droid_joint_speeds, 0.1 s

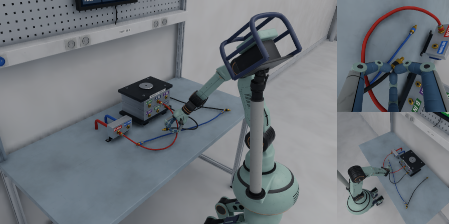R joints 4 7 127 79 24 -73, 465 67 71, 49 36 -79, 87 -14 47, 9, tips 0 -12 133, 11 6 129, -10 8 133. Torso joints 201. Base. Camera -283 1257 1009, 46 -73 -51, -83 -55 4

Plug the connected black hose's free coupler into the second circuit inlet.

[-0.07, 0.02, -0.09, 0.26, -0.51, 0.18, 1.00, 0.000, 0.000, 0.000, 0.000, 0.000, 0.000, 0.000, 0.000, 0.000, 0.000, 0.000, 0.000, 0.00]
